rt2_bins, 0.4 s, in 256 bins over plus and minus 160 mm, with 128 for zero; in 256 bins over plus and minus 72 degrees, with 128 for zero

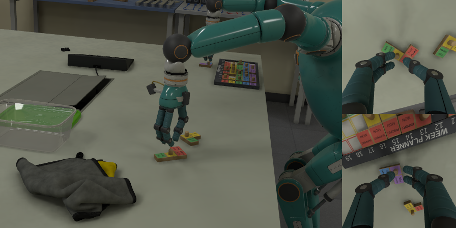R 577 -178 48, -1 0 -100, -1 100 0, 16, tips 0 -17 146, 12 16 147, -12 16 147. L 348 745 56, -1 0 -100, -23 -97 0, 16, tips 0 17 145, 12 -16 147, -12 -16 146. Base. Camera -70 1749 539, 36 -86 -36, -91 -41 7

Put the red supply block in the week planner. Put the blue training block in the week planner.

0 128 128 128 128 128 128 223 128 128 128 128 128 128 128 128 128 127 129 123 128 128 128 223 128 128 128 128 128 128 128 128 128 128 128 128
